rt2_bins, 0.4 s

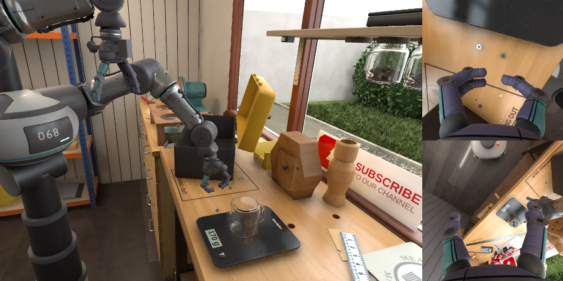R 325 23 357, 0 0 -100, 0 100 0, 83, tips 0 -50 96, 8 49 97, -8 49 97. L 457 235 57, 26 3 -97, -54 -82 -17, 17, tips 0 16 83, 8 -12 84, -8 -12 84. Camera 722 -346 462, -42 83 -37, 89 46 3

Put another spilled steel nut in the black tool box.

0 128 128 128 128 128 128 0 128 128 128 128 128 128 128 128 128 121 129 128 118 145 156 239 128 123 127 128 131 127 128 131 127
